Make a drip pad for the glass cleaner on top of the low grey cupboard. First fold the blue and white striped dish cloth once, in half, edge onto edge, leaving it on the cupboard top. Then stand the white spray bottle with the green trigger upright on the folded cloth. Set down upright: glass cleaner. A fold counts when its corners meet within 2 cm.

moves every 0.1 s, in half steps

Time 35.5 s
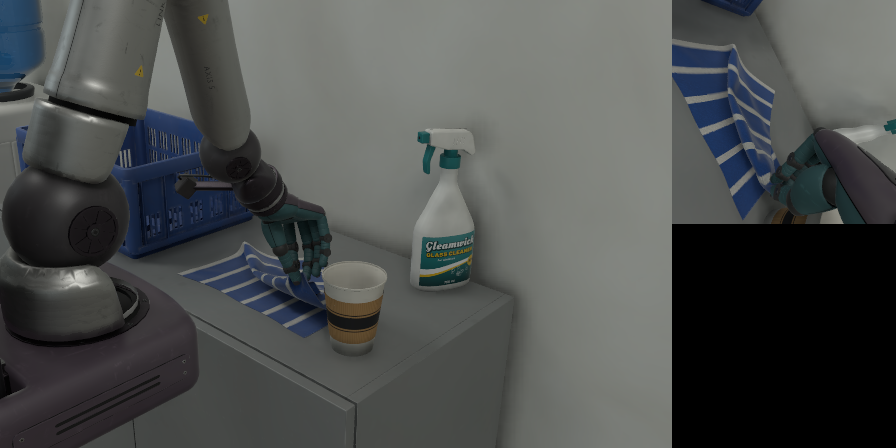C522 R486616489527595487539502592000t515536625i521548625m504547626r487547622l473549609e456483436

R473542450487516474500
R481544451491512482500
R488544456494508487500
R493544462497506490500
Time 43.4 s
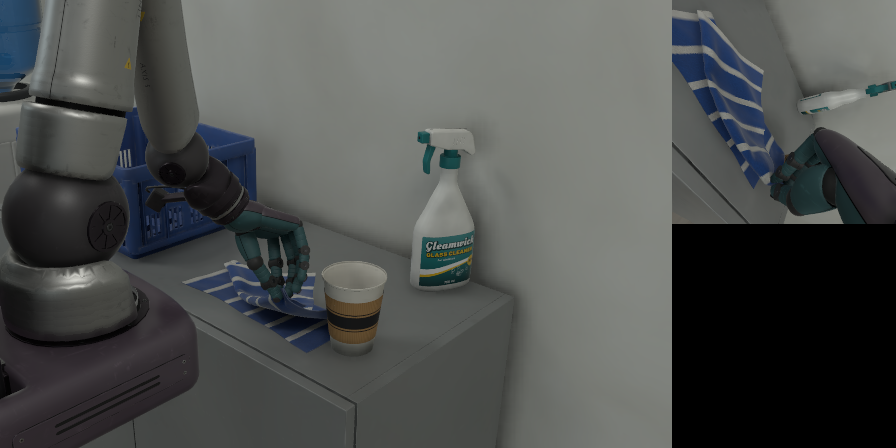C522 R481615473531590470560505579000t515537625i521549625m504547626r487547622l473549609e447482437

R492544468501506507500
R496544472501504504500
R497544477m501496498
R499546483
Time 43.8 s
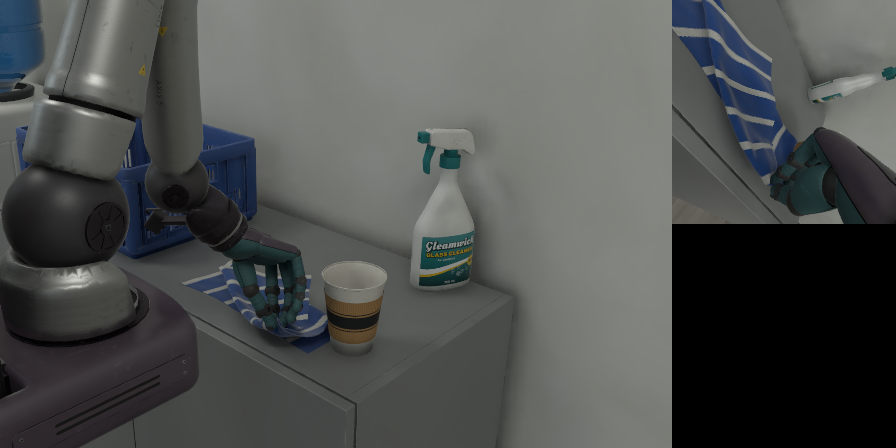C522 R480623468527591469563507577000t515537625i521549625m504547626r487547622l473549609e454486446

R500542484
R500530487
hold
hold
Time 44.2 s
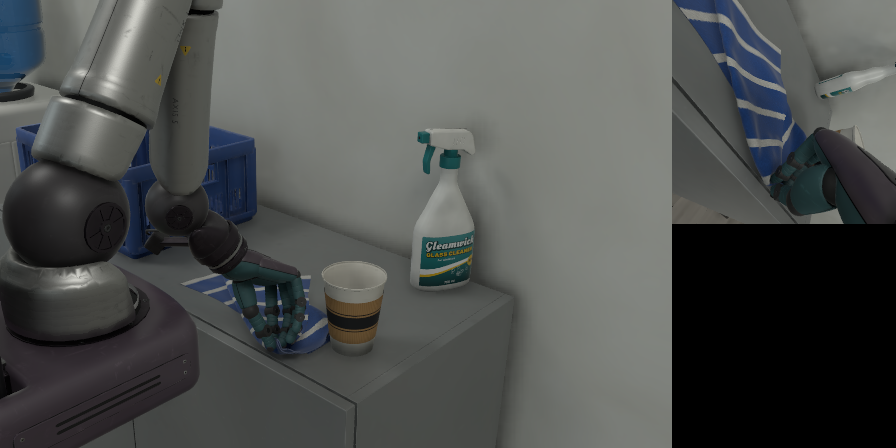C522 R480629466527591469563507577000t515537625i521549625m505547626r487547622l473549609e459491453

hold
Rt501518494
R499500496t501510497i499500500m499504500r500507501l498507501
R498500491502502506500t500493499i500515502m499521503r498520502l497516502
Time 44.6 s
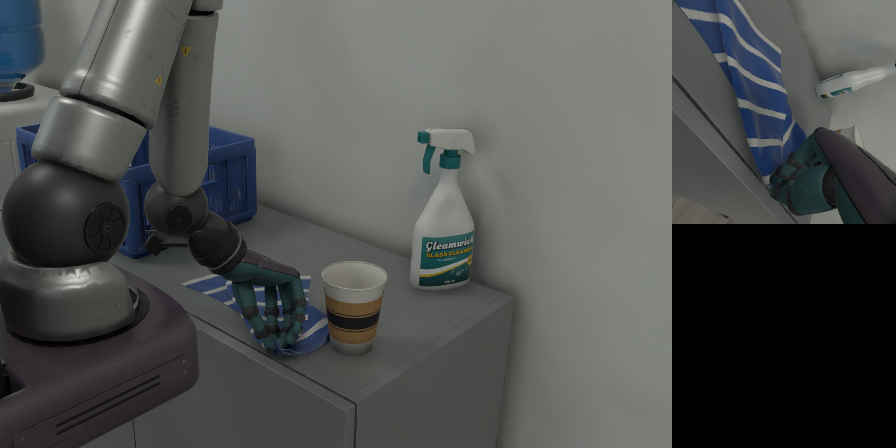C522 R480629466527591469563507577000t515537625i521550626m504550626r487551622l472553610e459491454

R493498485504504512500t500481499i500523501m499529502r500525500l498525501
R490498477506508518500t500479500i500524499m500519499r501518499l501519499
R486498473506508521500i500515499m500510498r502507498
R487500474506508523500t500495500m500504498r501506499l502507499
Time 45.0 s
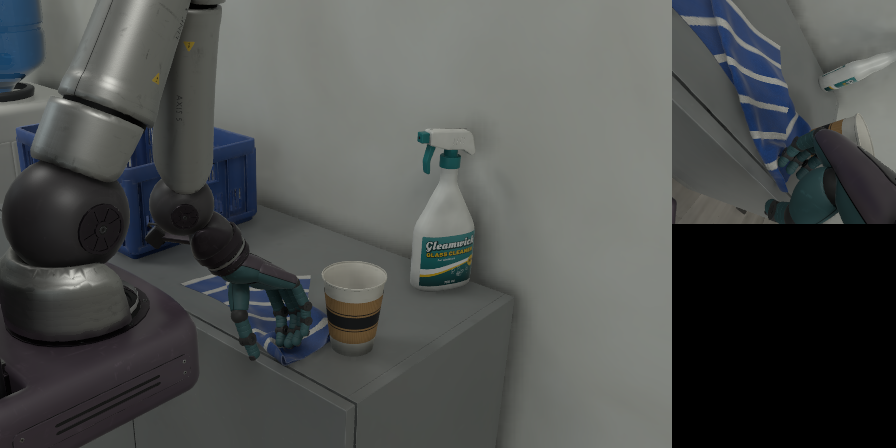C522 R477629463516594471565512575042t515518624i521575626m504574626r488572622l472575610e461489448

R490502477506508523500
R494504482505506519500
R496506488503504513500
R498502494
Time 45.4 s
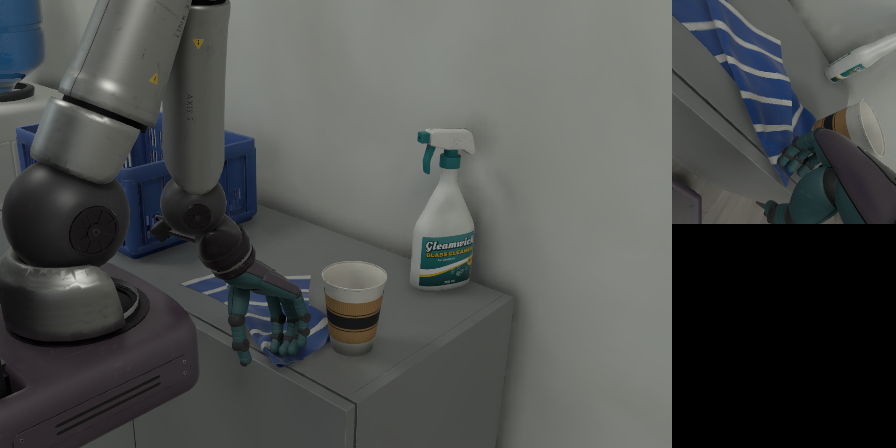C522 R476630460505596473566517573044t515517624i521576626m504576625r488577621l472579610e463487443

R499496498
R501478502497500502500
R502462509494502505500
R502448529498506504500
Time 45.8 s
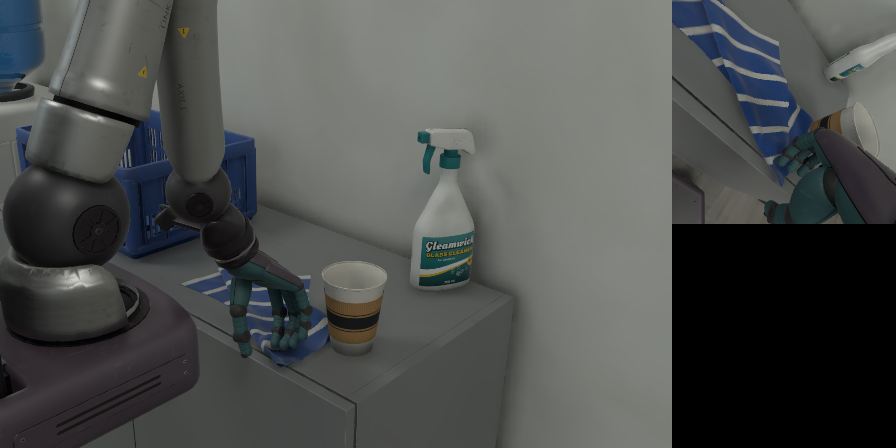C522 R476626461503596471566520572044t515517624i521576626m504576625r488577621l472579610e458484439

R499444550504512505500
R499450570510520503500
R499458580513528500500
R503470587514534499500
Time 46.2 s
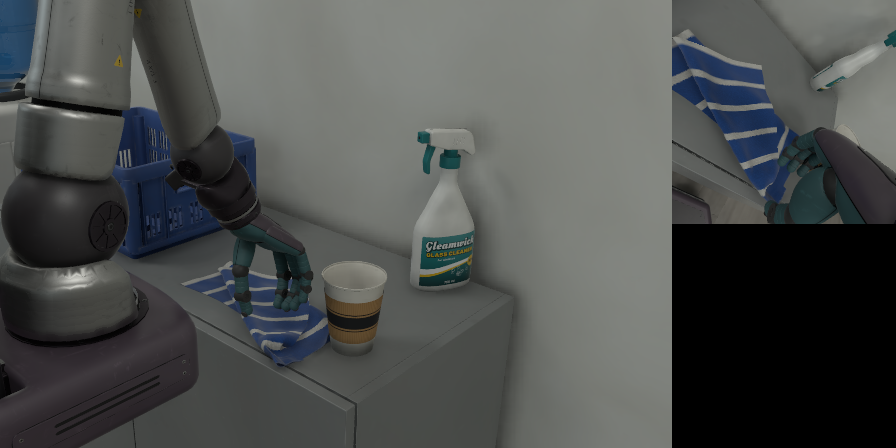C522 R476617473499597476575517564044t515517624i521576626m504576625r488577621l472579610e445480435

R505476590515538496500
R505482593515540496500
R505484593515540496500
R503490594515540496500
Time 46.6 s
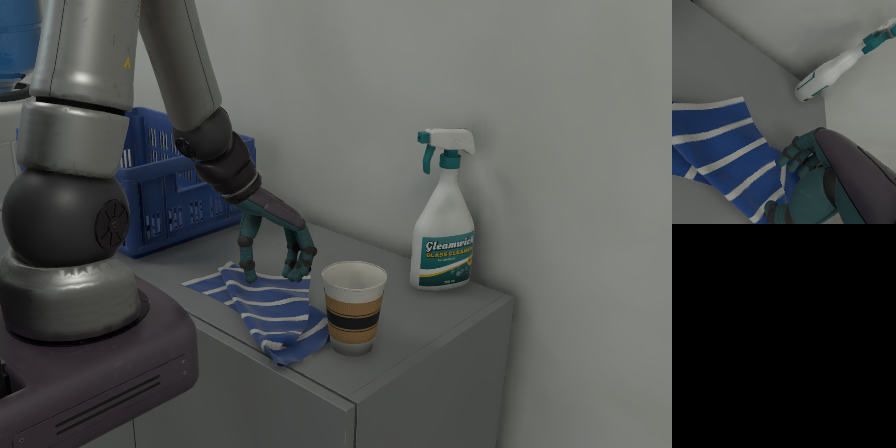C522 R477614491496599486588510546044t515517624i521576626m504576625r488577621l472579610e445482441

R502498593515538496500
R501508591512538496500
R500518590509540495500
R498526591509540495500
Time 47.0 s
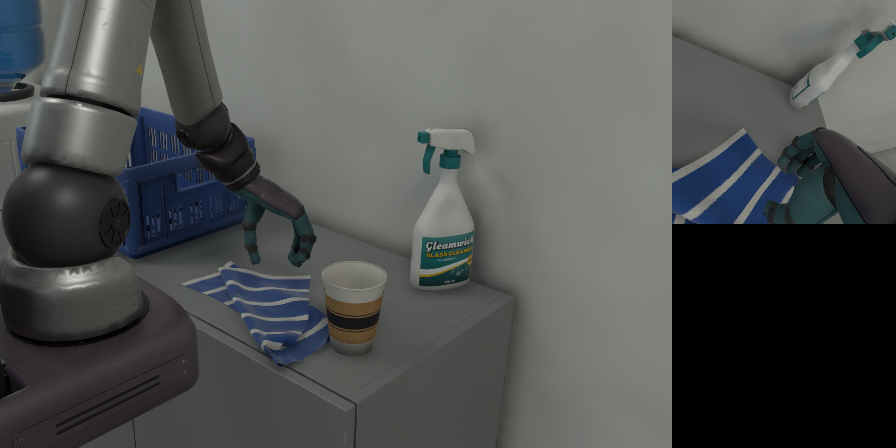C522 R477615506496600493596506527044t515517624i521576626m504576625r488577621l472579610e447487453

R497532589509540495500
R497532589509540495500
R495532583508538494500
R496522557506526495500
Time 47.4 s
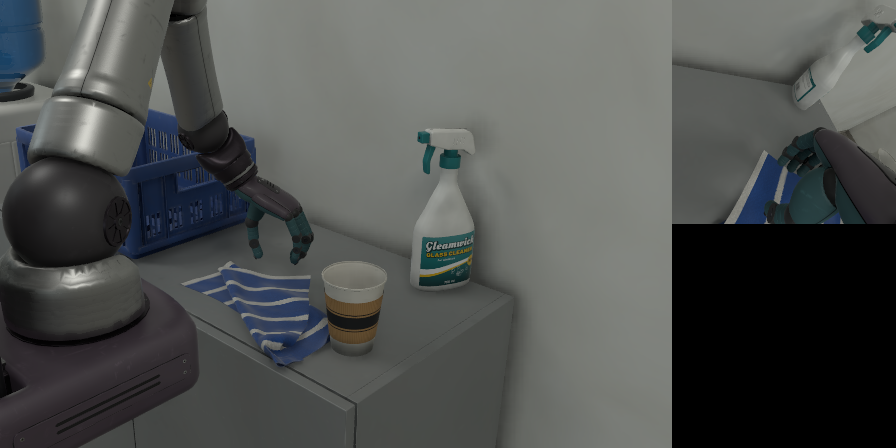C522 R476622524498600499600502500044t515517624i521576626m504576625r488577621l472579610e448497468

R498510527
R501500504
hold
hold
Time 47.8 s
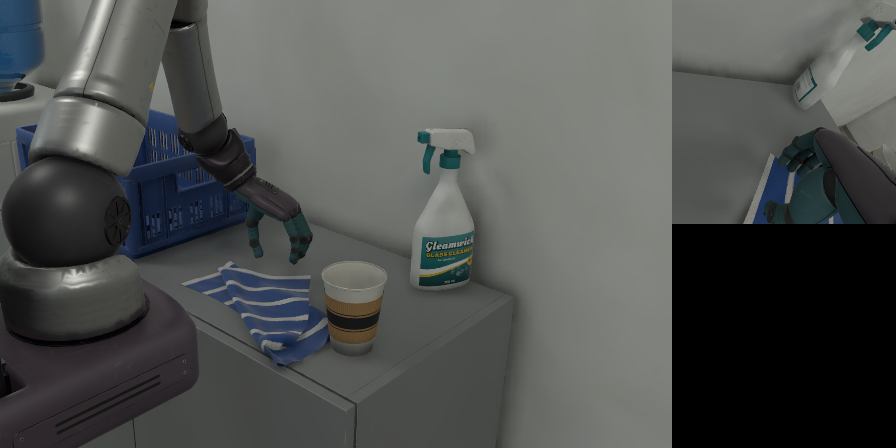C522 R476623526499600500600501497044t515517624i521576626m504576625r488577621l472579610e447500471

R503512495
R507526489
R512536486
R512536486
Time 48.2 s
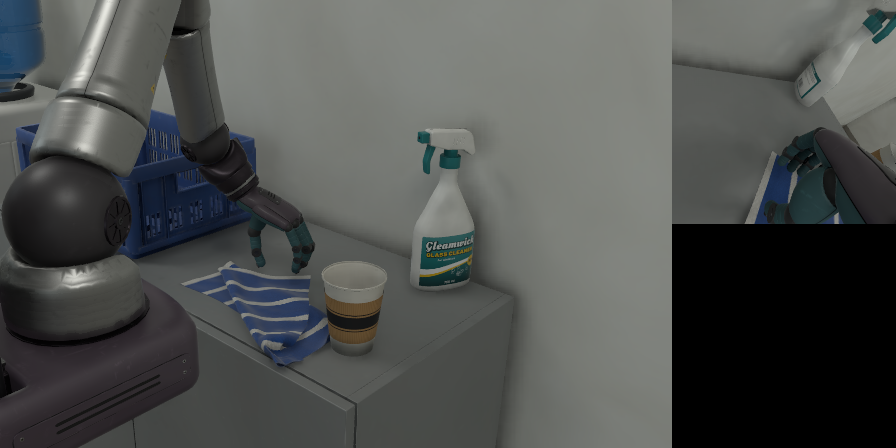C522 R477627525499600500600501497044t515517624i521576626m504576625r488577621l472579610e448502473

R507530489
R502522493
R500516497
R500514497
